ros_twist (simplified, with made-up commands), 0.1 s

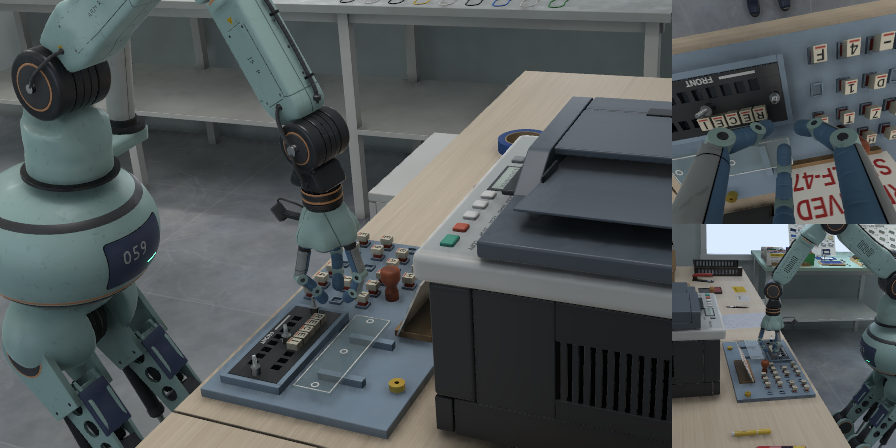R 466 -45 74, -1 8 -100, 65 76 5, 27, tips 0 -22 147, 18 11 147, -18 11 147. Base. Camera 1126 -1231 811, -44 80 -42, 89 44 -9

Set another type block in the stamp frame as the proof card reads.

twist: {linear: {x: 0.035, y: 0.147, z: -0.027}, angular: {x: -0.17, y: -0.01, z: 0.48}}
gripper: {position: 0.027}
thumb: {thumb_x: 0.000, thumb_y: 0.000, thumb_z: 0.000}
index: {index_x: 0.000, index_y: 0.000, index_z: 0.000}
middle: {middle_x: 0.000, middle_y: 0.000, middle_z: 0.000}
cmd_vel: {linear: {x: 0.000, y: 0.000}, angular: {z: 0.00}}
